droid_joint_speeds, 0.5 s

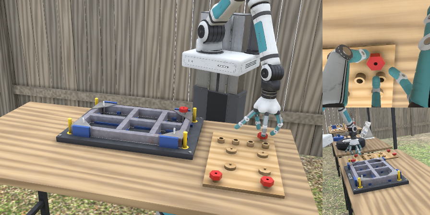R joints -59 41 112 0 27 4, 306 413 37, 0 0 -100, 58 82 0, 54, tips 0 -35 146, 113 -36 129, 21 28 146, -21 29 147, -111 -36 131. Torso joints 796. Base. Camera 1562 786 597, -76 -55 -35, -59 80 2

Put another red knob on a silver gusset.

[0.00, 0.09, -0.03, 0.00, -0.06, 0.08, 0.87, 0.000, 0.043, -0.016, -0.009, 0.003, 0.009, -0.022, -0.030, -0.011, 0.024, -0.033, -0.013, 0.007, 0.001, 0.006, 0.000, 0.000, 0.000, 0.000]
